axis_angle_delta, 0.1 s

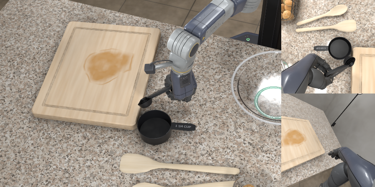R 592 2 256, 0 0 -100, 100 0 0, 96, tips 15 -12 123, 21 106 124, 4 106 125, -13 107 122, -28 104 102. L 623 480 117, 12 -66 -74, 4 -75 66, 8, tips 16 -36 124, 21 -60 126, 4 -58 125, -12 -86 122, -26 -86 107. Camera 905 1315 1264, -14 -59 -80, -93 36 -11

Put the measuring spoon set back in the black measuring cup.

right position: 0.0 0.0 0.0; rotation: 0.79 -0.62 0.00 0.1
left position: 0.1 0.2 -0.1; rotation: -0.57 -0.13 0.81 4.9; gripper: 0.0; thumb: 0.0 -0.3 -0.1; index: 0.0 0.2 -0.1; middle: 0.0 0.1 0.0; ring: 0.0 0.0 0.0; little: 0.0 0.0 0.0
